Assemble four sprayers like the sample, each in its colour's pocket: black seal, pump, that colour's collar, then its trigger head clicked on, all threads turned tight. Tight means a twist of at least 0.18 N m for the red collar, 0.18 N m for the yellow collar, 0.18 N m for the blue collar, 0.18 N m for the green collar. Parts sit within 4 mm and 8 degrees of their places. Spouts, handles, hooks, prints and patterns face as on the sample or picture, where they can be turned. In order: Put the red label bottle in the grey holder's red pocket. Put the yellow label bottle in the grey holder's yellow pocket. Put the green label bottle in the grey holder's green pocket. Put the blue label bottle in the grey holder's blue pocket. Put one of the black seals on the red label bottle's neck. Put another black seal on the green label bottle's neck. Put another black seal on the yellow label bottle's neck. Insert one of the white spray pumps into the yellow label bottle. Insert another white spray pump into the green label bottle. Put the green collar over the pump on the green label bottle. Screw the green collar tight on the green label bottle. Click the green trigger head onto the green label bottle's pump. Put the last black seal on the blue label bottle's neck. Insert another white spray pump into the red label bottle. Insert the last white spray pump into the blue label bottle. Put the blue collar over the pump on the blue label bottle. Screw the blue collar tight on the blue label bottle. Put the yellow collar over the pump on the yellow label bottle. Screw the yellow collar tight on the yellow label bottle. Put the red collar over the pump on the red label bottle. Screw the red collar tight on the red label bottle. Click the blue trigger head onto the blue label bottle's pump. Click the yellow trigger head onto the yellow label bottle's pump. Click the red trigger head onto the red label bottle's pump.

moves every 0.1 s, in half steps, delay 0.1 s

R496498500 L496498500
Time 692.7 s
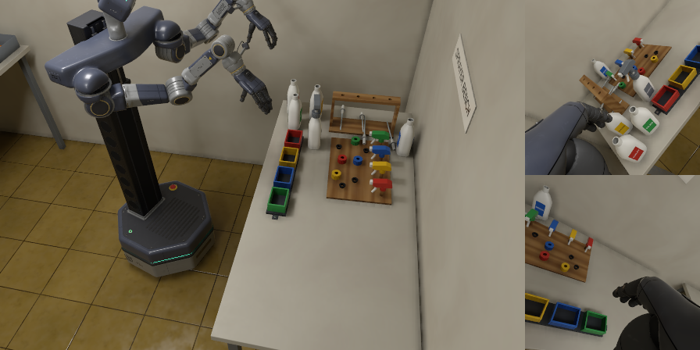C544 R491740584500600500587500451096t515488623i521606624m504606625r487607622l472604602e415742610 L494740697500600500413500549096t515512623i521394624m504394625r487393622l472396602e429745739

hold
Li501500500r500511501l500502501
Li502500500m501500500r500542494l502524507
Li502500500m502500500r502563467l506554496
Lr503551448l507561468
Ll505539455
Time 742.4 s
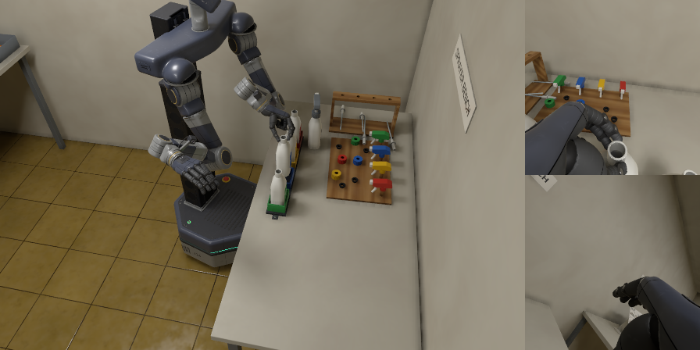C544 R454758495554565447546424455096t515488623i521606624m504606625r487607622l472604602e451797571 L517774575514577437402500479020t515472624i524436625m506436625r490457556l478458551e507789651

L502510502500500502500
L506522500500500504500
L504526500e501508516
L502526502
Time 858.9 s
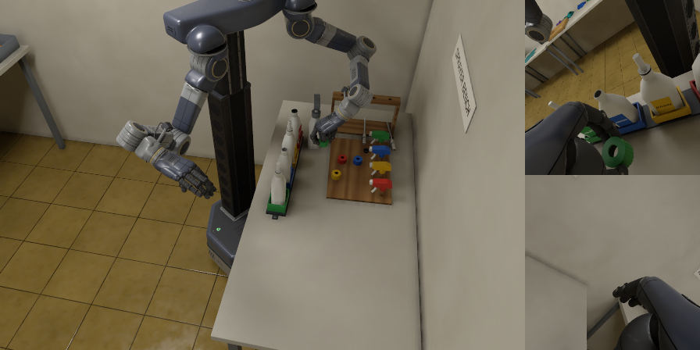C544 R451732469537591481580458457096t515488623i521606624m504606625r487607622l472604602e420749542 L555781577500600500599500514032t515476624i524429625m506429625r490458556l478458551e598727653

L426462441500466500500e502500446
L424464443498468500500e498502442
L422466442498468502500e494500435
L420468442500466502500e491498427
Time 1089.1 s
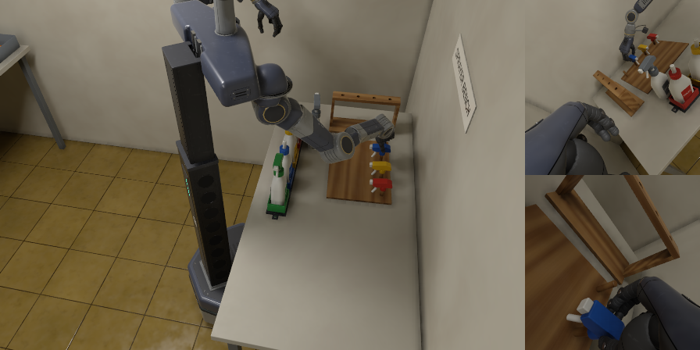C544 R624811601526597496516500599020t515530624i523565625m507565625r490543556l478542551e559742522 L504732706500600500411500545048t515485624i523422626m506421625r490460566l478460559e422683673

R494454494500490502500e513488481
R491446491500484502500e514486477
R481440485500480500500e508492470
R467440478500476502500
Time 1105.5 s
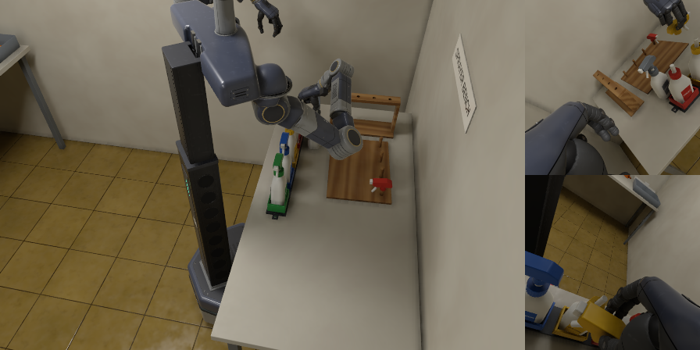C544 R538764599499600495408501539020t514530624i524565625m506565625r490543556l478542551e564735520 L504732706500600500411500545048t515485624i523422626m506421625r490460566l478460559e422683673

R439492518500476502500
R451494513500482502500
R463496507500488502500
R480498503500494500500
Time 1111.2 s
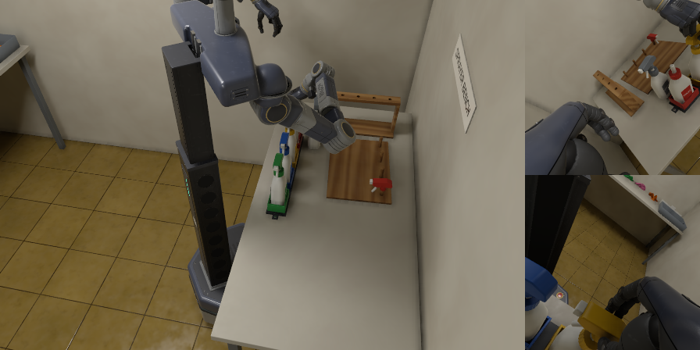C544 R525772603498600494402499519026t515527624i523568625m506568625r490543556l478542551e561737531 L504732706500600500411500545048t515485624i523422626m506421625r490460566l478460559e422683673

R500452498500504500500i500503500r500499505l500498505
R509448491500510500500r500497505e516480495
R524448478500520498500r500497504l500500502e520482475
R545458463500528498500r500498503l501500502
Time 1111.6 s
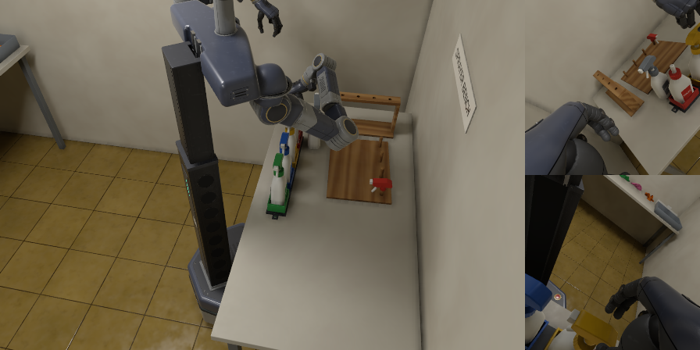C544 R526762603498600494403499523039t514520624i523573625m506574625r490541561l478539555e563734531 L504732707500600500411500545048t515485624i523422626m506421625r490460566l478460559e422683673

R564474448500532500500r500500502
R574492439502534500500r500500502l500500502
R577506437502536498500l500500502
R578516439500536498500r500500501
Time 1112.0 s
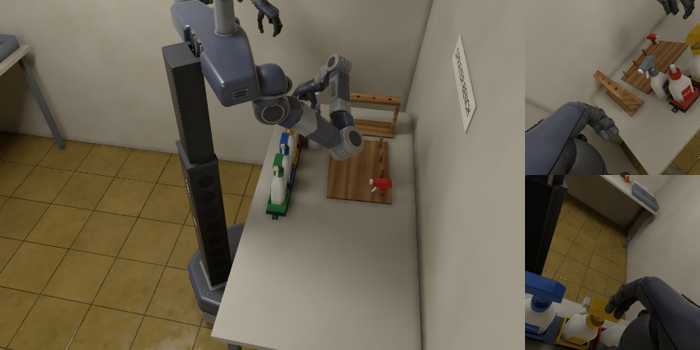C544 R539756593497600496411500545039t514519624i523573625m506574625r490540565l479539557e564736516 L504732706500600500411500545048t515485624i523422626m506421625r490460566l478460559e422683673

R578524441498536498500l500500502e477514428
R578530443500536498500e474514434
R578536447500536498500
R578542451500536498500
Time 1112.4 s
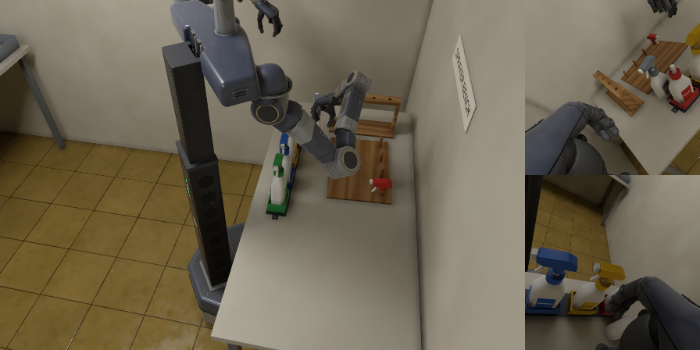C544 R557761580497600497427500568039t514519624i523573625m506574625r490540566l478539560e559740500 L504732706500600500411500545048t515485624i523422626m506421625r490460566l478460559e422683673

R579546455500536498500
R577548459500536496500
R577550461500536496500
R577552461500536498500
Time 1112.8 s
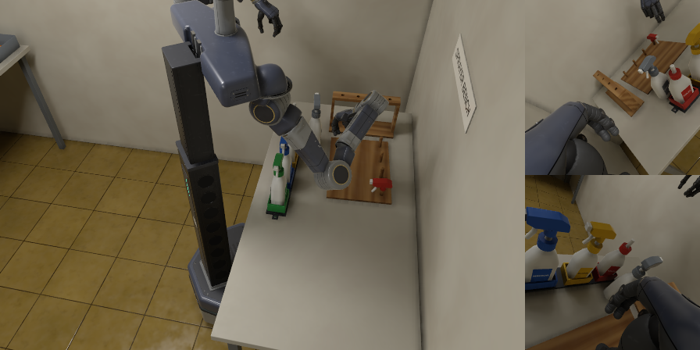C544 R574772571498600498449501586039t514519624i523573625m506574625r490540566l478539560e551744492 L504732706500600500411500545048t515485624i523422626m506421625r490460566l478460559e422683673

R577554461500536498500e483506485
R577552459500536496500
R577552461502536496500
R575552463502536498500
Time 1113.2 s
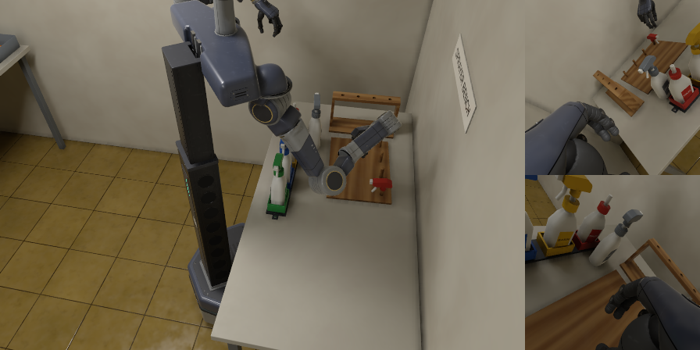C544 R590782564498600498471501596039t514519624i523573625m506574625r490540566l478539560e548746489 L504732706500600500411500545048t515485624i523422626m506421625r490460566l478460559e422683673

R573552463500534498500
R566548467500532496500
R558540470500528496500
R546532475500522498500
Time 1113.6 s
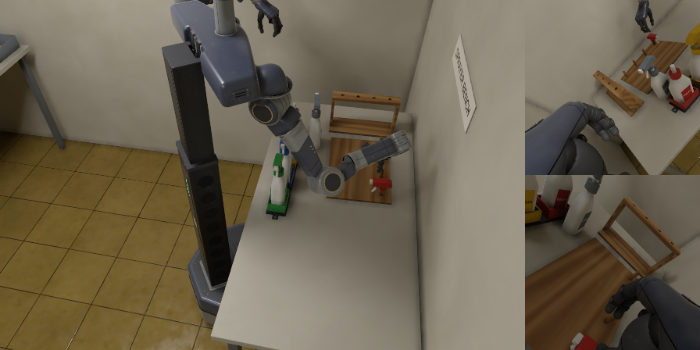C544 R608795555499600499501501600039t514519624i523573625m506574625r490540566l478539560e547747489 L504732706500600500411500545048t515485624i523422626m506421625r490460566l478460559e422683673

R535524480500518498500
R521516489500512498500
R508506495
R500500498
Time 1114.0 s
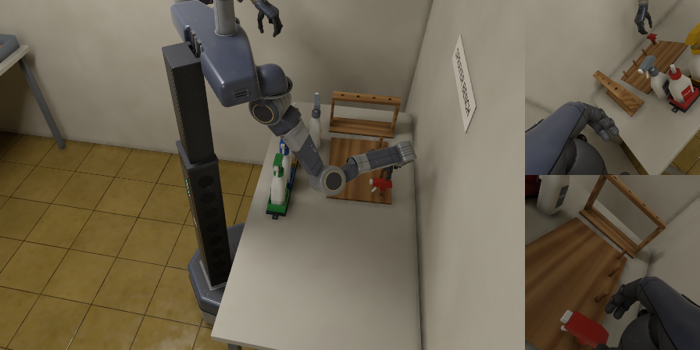C544 R617801551500600499515501599039t514519624i523573625m506574625r490540566l478539560e548747491 L504732706500600501411500545048t515485624i523422626m506421625r490460566l478460559e422683673

hold
hold
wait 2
R498500500
hold
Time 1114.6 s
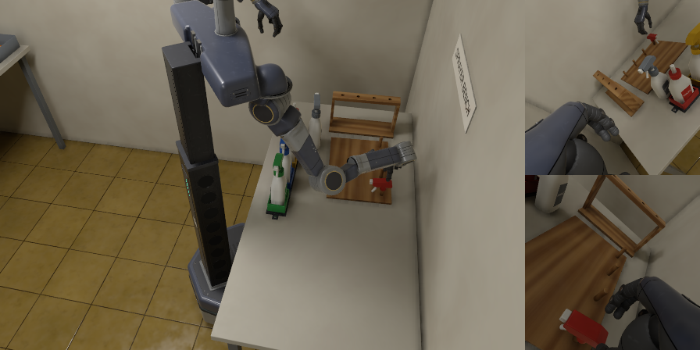C544 R617802551500600499515501599039t514519624i523573625m506574625r490540566l478539560e548747491 L504732706500600500411500545048t515485624i523422626m506421625r490460566l478460559e422683673

hold
hold
R496516500502502500500
R494532502
R496542502e499504508
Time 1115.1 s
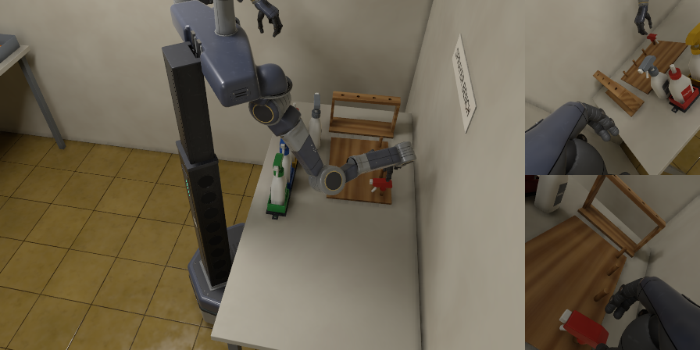C544 R617803552500600500516500599039t514519624i523573625m506574625r490540566l478539560e548747491 L504732706500600500411500545048t515485624i523422626m506421625r490460566l478460559e422683673

R498544500e501502508
R498536500e501502510
R498526498e499502508
R498514498e500500504
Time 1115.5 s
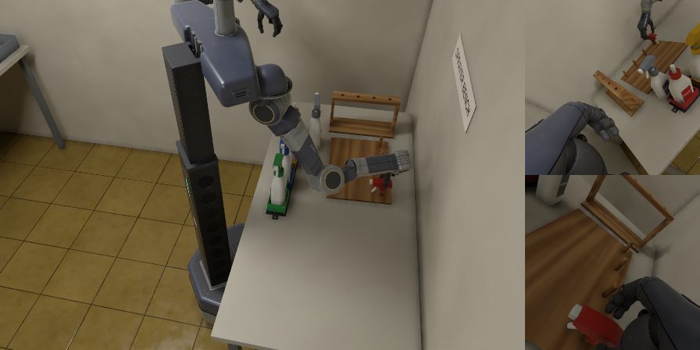C544 R616812552500600500516500599039t514519624i523573625m506574625r490540566l478539560e547748493 L504732706500600500411500545048t515485624i523422626m506421625r490460566l478460559e422683673

hold
hold
hold
Rt501508500i500492500m500492500
Rt501511500i500488500m500488500
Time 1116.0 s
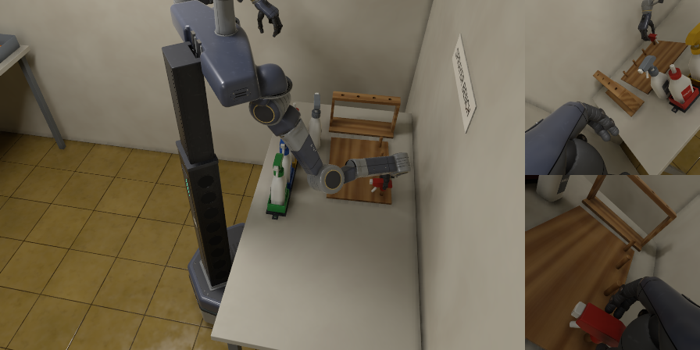C544 R616814552500600500516500599039t514519624i523573625m506574625r490540566l478539560e547749494 L504732706500600501411500545048t515485624i523422626m506421625r490460566l478460559e422683673

Rt500511500m500489500
Rt500503500i500494500m500495500
Rt500502499i500498499m500499499
Rt501511497i499495498m500496498r500501498l501500498
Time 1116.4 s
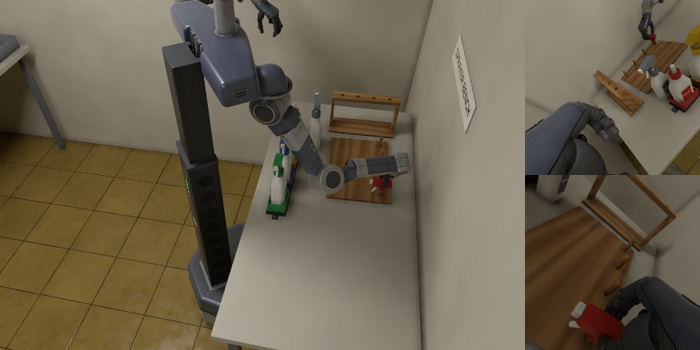C544 R616814552500600500516500599023t515526625i524564626m506564626r490540566l478539560e547749494 L504732706500600500411500545048t515485624i523422626m506421625r490460566l478460559e422683673

Rt502519495i499492497m499493497r500500497
Rt502520494i499491497m499492496l501500497
Rt502520494i499489497m499490496r500500497l501500497
Rr500500497
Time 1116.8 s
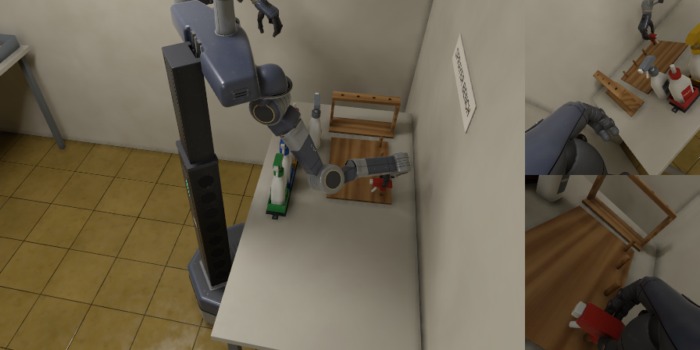C544 R616814552500600500516500599021t515528624i524564625m506564625r490540563l479539558e547749494 L504732706500600500411500545048t515485624i523422626m506421625r490460566l478460559e422683673

Rr500500497l500500498
Rr500500497l500500498
hold
R498494498t503528490i497485495m500487495r500501498l500501498
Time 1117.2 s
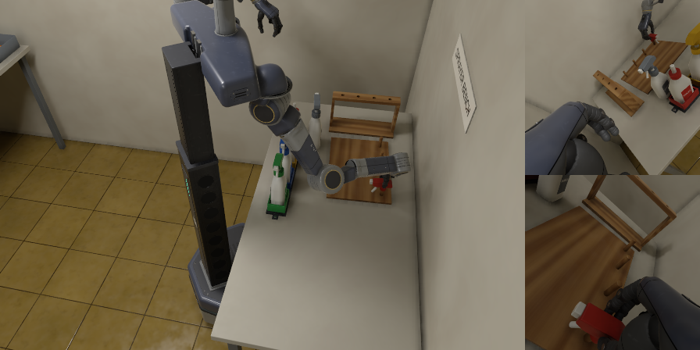C544 R616814552500600500516500599021t515528624i524563626m506564625r490540560l479539555e547749494 L504732706500600500411500545048t515485624i523422626m506421625r490460566l478460559e422683673

R498484498t504532487i497483493m500485493l500501498
R498474498t504533486i497482493m499484493r499501498
R498464498r499501499l500501499
R494456502500494500500l500501499
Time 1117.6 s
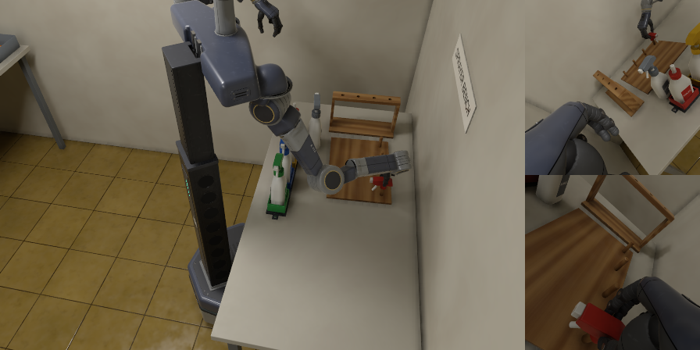C544 R616811552500600500516500599020t515528624i523563625m507563625r490541558l479540552e547748493 L504732706500600500411500545048t515485624i523422626m506421625r490460566l478460559e422683673

R487452509500488500500r500502499
R477448518500482502500
R466446528500478502500
R455446539500474500500
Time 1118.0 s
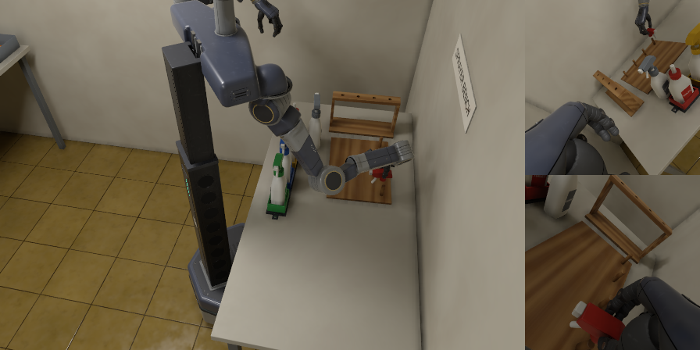C544 R613801555500600500508500600020t515528624i523563625m505563625r490542556l478541551e548747491 L504732706500600500411500545048t515485624i523422626m506421625r490460566l478460559e422683673

R447444546500470502500e516488501
R440444552500468502500e522484506
R436444556500468502500e521486513
R432446559500466502500e525486520
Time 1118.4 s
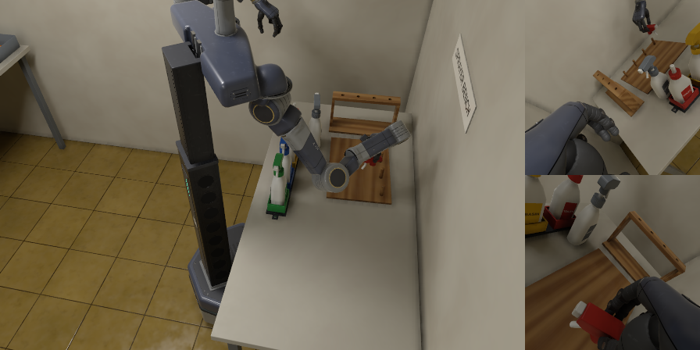C544 R602788565500600499486501599020t515528624i523563625m505563625r490543556l478541551e551745492 L504732706500600500411500545048t515485624i523422626m506421625r490460566l478460559e422683673

R430446559500466502500e528484526
R430448561500466502500e530482532
R430450561500466502500e533478538
R428452561500464502500
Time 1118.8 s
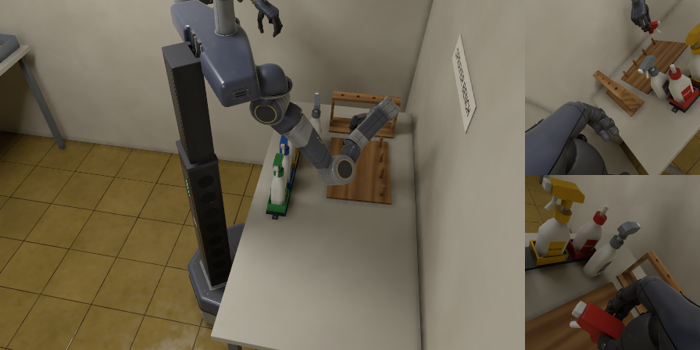C544 R587777579499600498461501592020t515528624i523563625m505563625r490543556l478541551e556742497 L504732706500600500411500545048t515485624i523422626m506421625r490460566l478460559e422683673

R427454563500464502500
R427458565500466502500
R427462567500466502500
R427468569500464502500e525468574
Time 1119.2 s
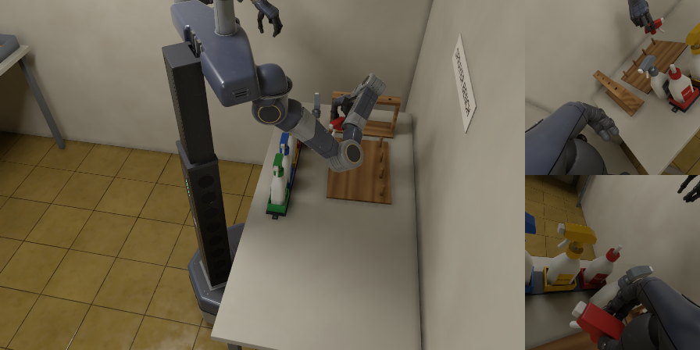C544 R571767593498600497437501578020t515528624i523563625m505563625r490543556l478541551e563737508 L504732706500600500411500545048t515485624i523422626m506421625r490460566l478460559e422683673

R427476571500464502500e518468581
R427486573500466502500e508472589
R427494575500466502500e498472594
R427498575500464502500e489470597
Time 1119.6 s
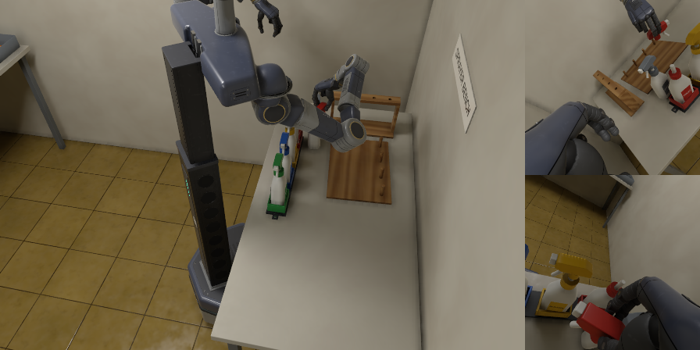C544 R555761609498600496418501558020t515528624i523563625m505563625r490543556l478541551e567730527 L504732706500600500411500545048t515485624i523422626m506421625r490460566l478460559e422683673

R429500573500466502500
R433500568500468502500
R442500558502472502500
R455502545502478500500
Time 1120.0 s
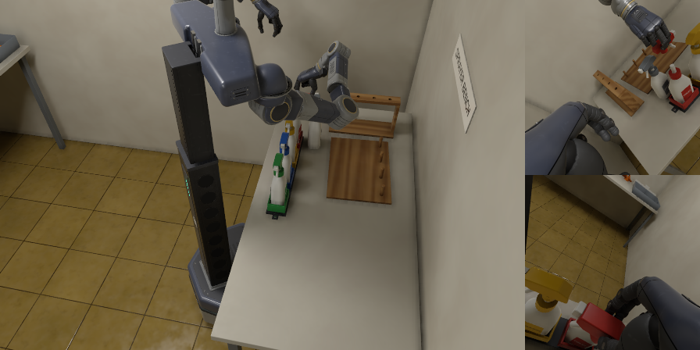C544 R539762626498600494406500534020t515528624i523563625m505563625r490543556l478541551e562723549 L504732707500600500411500545048t515485624i523422626m506421625r490460566l478460559e422683673

R466502534502482500500
R477500520502488500500
R489500507t503533486l500501499
hold
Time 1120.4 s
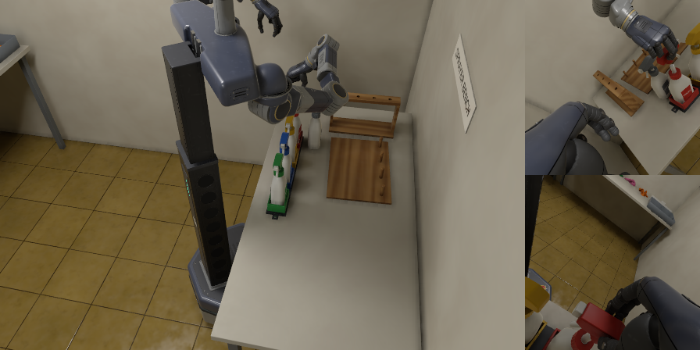C544 R531762635498600494402499520020t515528624i523563625m505563625r490543556l478541551e556719560 L504732707500600500411500545048t515485624i523422626m506421625r490460566l478460559e422682673

R500498496
hold
hold
hold
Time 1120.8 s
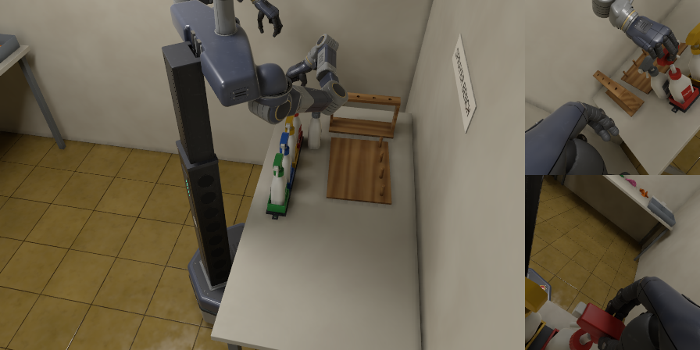C544 R531762635498600494402499520020t515528624i523563625m505563625r490543556l478542551e556719560 L504732706500600500411500545048t515485624i523422626m506421625r490460566l478460559e422682673

R498498496
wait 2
R500500496500502500500
R498504494500508500500
R498506494500514500500
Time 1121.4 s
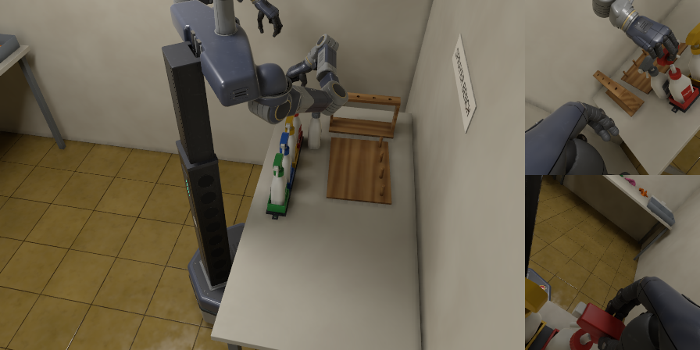C544 R531762635498600494402499522020t515528624i523563625m505563625r490543556l478542551e556720560 L504732706500600500411500545048t515485624i523422626m506421625r490460566l478460559e422682673

R498508494502516500500
R498508494502516500500e509510481
R498508494
R498508496
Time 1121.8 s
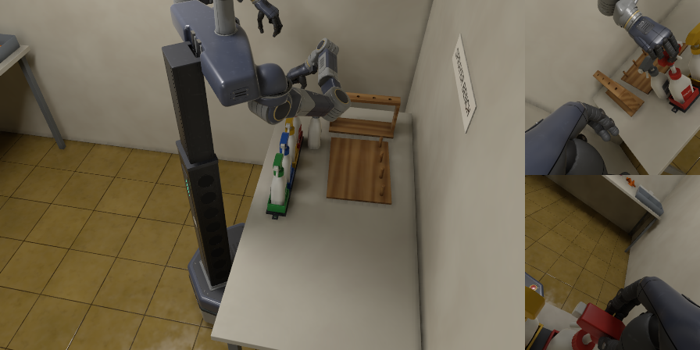C544 R531764634497600495406499533020t515528624i523563625m505563625r490543556l478542551e558723556 L504732706500600500411500545048t515485624i523422626m506421625r490460566l478460559e422683673

R496506498
R498506498
R498508496
R498508496
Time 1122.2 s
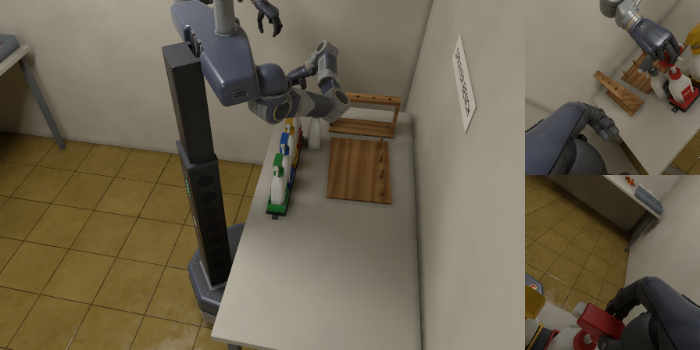C544 R530766634497600495405499533020t515528624i523563625m505563625r490543556l478542551e558723555 L504732707500600500411500545048t515485624i523422626m506421625r490460566l478460559e422683673

R500508496
R500510498
R498510498
R498508496
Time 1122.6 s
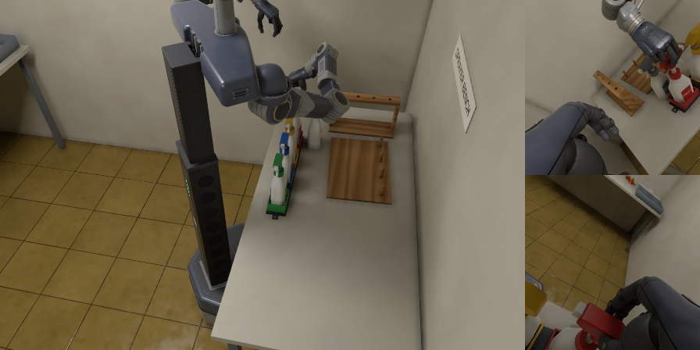C544 R531768634497600495406499533020t515528624i523563625m505563625r490543556l478542551e557724555 L504732706500600500411500545048t515485624i523422626m506421625r490460566l478460559e422683673

R500508496
hold
hold
R500516496
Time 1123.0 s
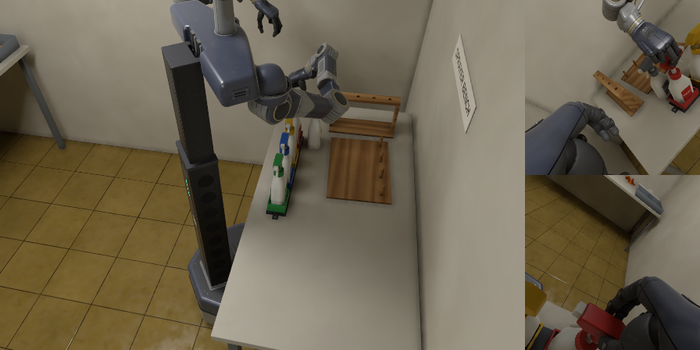C544 R530769634497600496406499533020t515528624i523563625m505563625r490543556l478542551e557725555 L504732706500600501411500545048t515485624i523422626m506421625r490460566l478460559e422683673

R498524496
R498526496
R500524496
R500530494
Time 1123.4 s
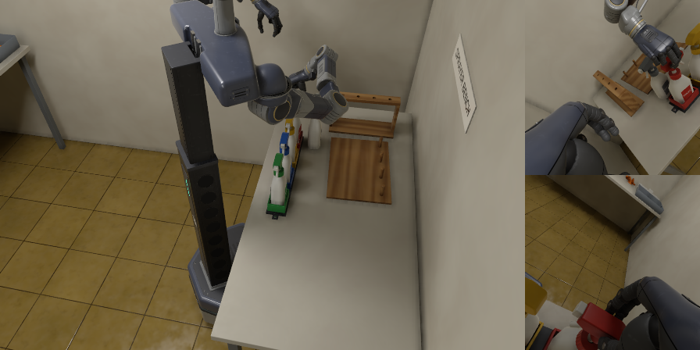C544 R530771634497600496406498533020t515528624i523563625m505563625r490543556l478542551e557725555 L504732706500600501411500545048t515485624i523422626m506421625r490460566l478460559e422683673

R500534494498500500500
hold
hold
R500514496
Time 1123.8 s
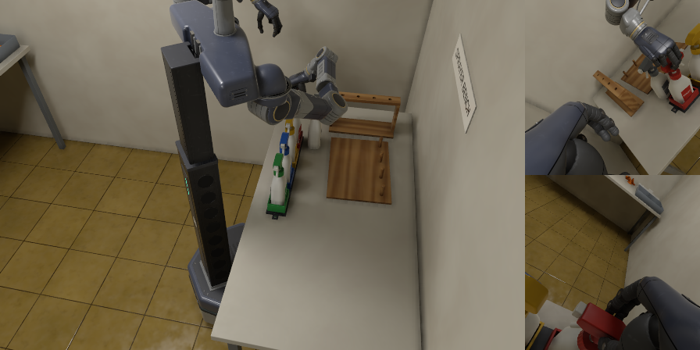C544 R530772634497600496406498533019t515528624i523562625m505563624r490543556l478542551e556726555 L504732706500600501411500545048t515485624i523422626m506421625r490460566l478460559e423683673

R500504496498498500500
R500502496498486500500
R500500496500474500500
R500500496500480500500
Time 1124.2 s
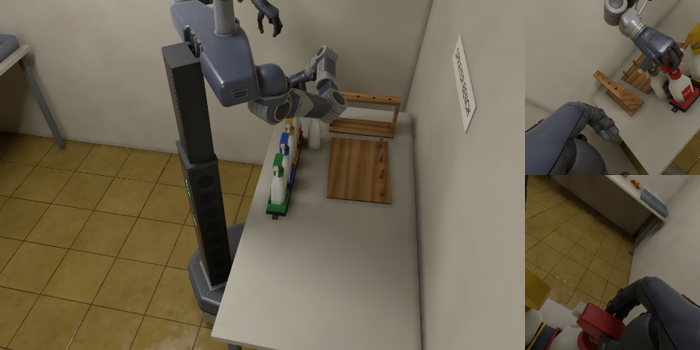C544 R530772634497600495403499526020t515528624i523563625m505563625r490543556l478542551e556725557 L504732707500600500411500545048t515485624i523422626m506421625r490460566l478460559e423683673

hold
hold
hold
Rt503525491i499486495m500488495
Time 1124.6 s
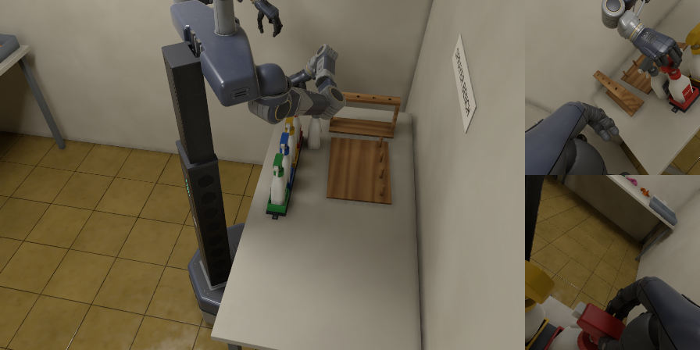C544 R531772634497600495402498520020t515528624i523563625m505563625r490543556l478542551e554724559 L504732706500600500411500545048t515485624i523422626m506421625r490460566l478460559e422683673

R498502496t501509498i500495499m500496499
Rt500499500i500501500m500501500
Rt500498500i499502500m500502500
R500490496t500497500i499504500m500503500
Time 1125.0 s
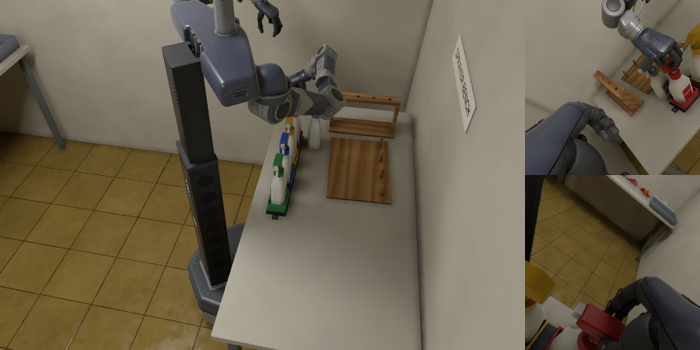C544 R530772634497600495402498520023t514526624i524564625m505564625r490543556l478542551e554724559 L504732706500600500411500545048t515485624i523422626m506421625r490460566l478460559e422682673

R500476496t500497500i500504500m500504500
R498462498502502500500t500490500i500512500m500512500r500499502l500498503e510484497
R498454496504506502500t500485500i500518500m500518500r500498506e515486493
R498446496506512504500i500515500r500499504l501498506e517490485
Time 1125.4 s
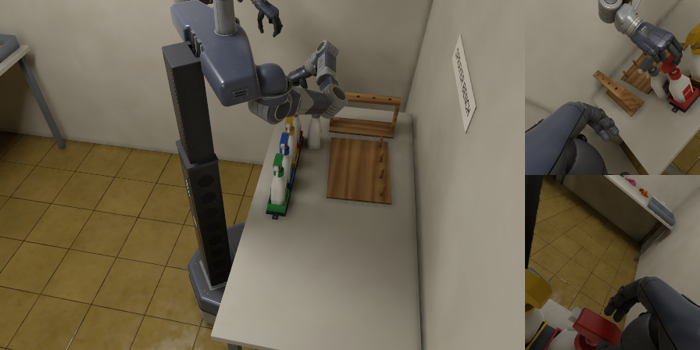C544 R531768634497600495402498521033t514522624i523570626m505570625r490542556l478542551e556722559 L504732707500600500411500545048t515485624i523422626m506421625r490460566l478460559e422682673

R500438496506518504500m501508500r500499503l501500504
R500430496508524507500t501498500r500500502l501500502
R500426494508526507500l500500502
R498430494508522507500r500500502
